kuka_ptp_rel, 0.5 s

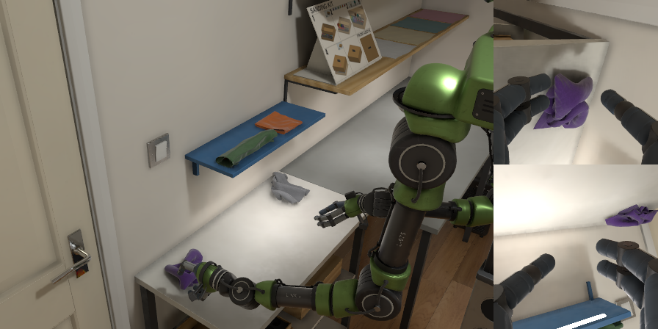R joints -36 -27 120 -56 -63 -37, 448 -81 160, 77 37 -53, -37 92 11, 40, tips 0 -29 146, 12 28 146, -12 28 146. L joints 21 -2 79 -53 22 -122, 625 355 79, 77 -2 -63, 63 13 77, 49, tips 0 34 146, 12 -32 147, -12 -33 147. Torso joints 715. Camera -189 1071 1093, 55 -67 -50, -76 -64 1

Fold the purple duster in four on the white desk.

R: GRIP(40.1)
L: PTP_REL {A1 -4.18, A2 0.66, A3 3.74, A4 1.64, A5 -16.46, A6 4.97}
